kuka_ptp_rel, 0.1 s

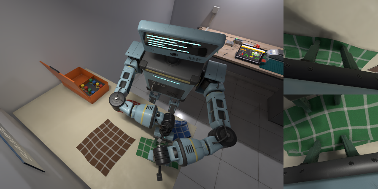R joints 101 -1 -91 95 57 -91 89, 438 97 16, 28 2 -96, 11 -99 1, 54. L joints 105 23 -86 80 -92 91 63, 529 106 15, -19 -2 -98, 11 -99 0, 54. Torso joints 388. Base. Camera 786 71 831, -63 -23 -74, -39 92 6

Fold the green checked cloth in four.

R: GRIP(54.0)
